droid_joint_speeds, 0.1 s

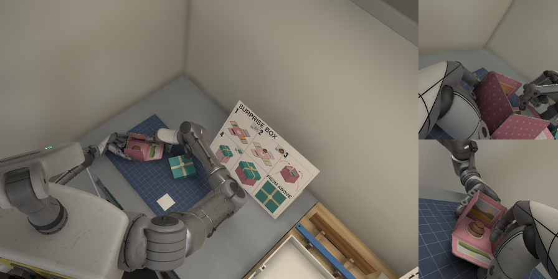R joints 39 30 -49 76 104 -54 -69, 594 -41 36, -6 36 -93, 2 93 36, 26, tips 15 22 122, 17 80 123, 7 47 80, -11 43 72. L joints 0 14 -24 96 56 -25 31, 566 59 35, 15 -91 -38, -99 -16 1, 60, tips 10 1 135, 20 -103 136, 7 -48 68, -11 -47 60. Torso joints 879. Base. Camera -110 -305 1393, 51 3 -86, 23 -97 10

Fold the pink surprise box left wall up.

[0.09, 0.00, -0.02, 0.17, 0.00, 0.02, 0.52, 0.76, 0.000, 0.000, 0.000, 0.000, 0.000, 0.000, 0.000, 0.000, 0.000, 0.000, 0.000, 0.000, 0.00, 0.00, 0.00, 0.00, 0.00, 0.00, 0.00, 0.57, 0.000, 0.000, 0.000, 0.000, 0.000, 0.000, 0.000, 0.000, 0.000, 0.000, 0.000, 0.000, 0.000, 0.000, 0.000, 0.00]
